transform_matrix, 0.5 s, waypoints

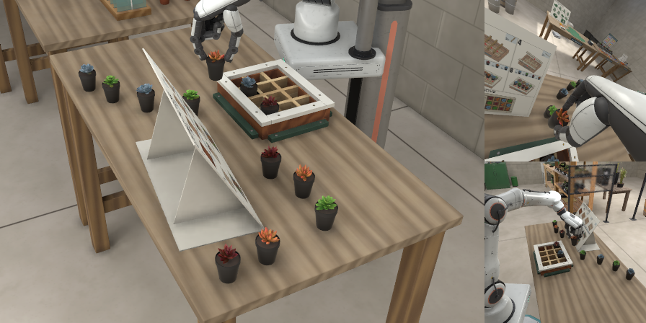R 449 458 191, 2 0 -100, 98 -21 2, 27, tips 22 33 176, 21 99 178, 9 63 94, -14 59 84, -30 58 76. Base. Camera 580 1884 914, -11 -79 -60, -99 13 1
matrix: 0.214 0.977 0.017 0.449 0.977 -0.214 0.004 0.458 0.008 0.016 -1.000 0.191; gripper: 0.027; thumb: 0.022 0.033 0.176; index: 0.021 0.099 0.178; middle: 0.009 0.063 0.094; ring: -0.014 0.059 0.084; little: -0.030 0.058 0.076
base: 0.000 0.000 0.000

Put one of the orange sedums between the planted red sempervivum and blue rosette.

matrix: 0.395 0.919 0.005 0.343 0.919 -0.395 -0.009 0.472 -0.006 0.008 -1.000 0.155; gripper: 0.011; thumb: 0.022 0.036 0.176; index: 0.022 0.094 0.177; middle: 0.009 0.062 0.095; ring: -0.014 0.059 0.085; little: -0.030 0.057 0.077
